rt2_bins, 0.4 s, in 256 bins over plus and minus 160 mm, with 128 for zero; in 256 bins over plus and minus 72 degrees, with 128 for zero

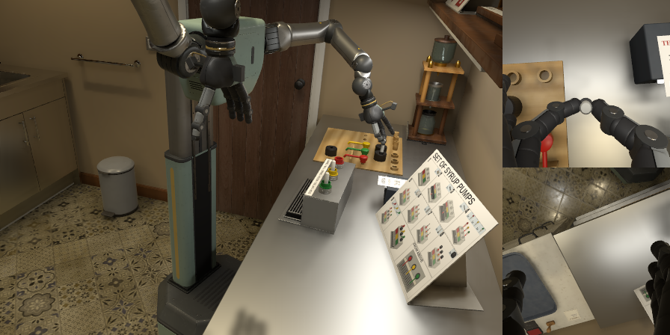R 449 -499 1321, 0 0 -100, 0 100 0, 126, tips 0 -75 145, 23 74 147, 0 74 147, -23 74 147. L 554 399 1024, 49 7 -87, 15 -99 0, 8, tips 0 13 144, 23 -83 143, 0 -12 146, -23 -83 143. Base. Camera 974 -1141 1626, -51 74 -44, 82 58 3

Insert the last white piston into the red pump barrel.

0 128 128 128 128 128 128 0 128 128 128 128 128 128 128 128 128 128 128 128 102 63 149 128 128 124 255 128 128 128 128 131 130 128 128 128 128 129 129 128 128 128
